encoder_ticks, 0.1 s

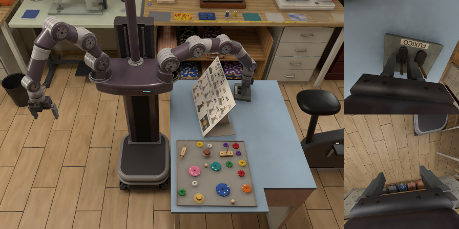R joints 43 17 18 108 0 38 -43, 322 -431 249, 0 0 -100, 0 100 0, 94. L joints 106 69 14 55 1 41 -26, -78 687 42, 0 1 -100, -98 18 0, 32. Torso joints 799. Base. Camera 1305 183 1374, -66 2 -75, 1 100 1
2536,2241,2252,3272,2048,2476,1560,94,3250,2828,2213,2679,2054,2515,1749,32,799,0,0,2048

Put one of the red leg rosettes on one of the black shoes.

2536,2241,2252,3272,2048,2476,1560,94,3250,2828,2212,2679,2054,2516,1748,38,799,0,0,2048
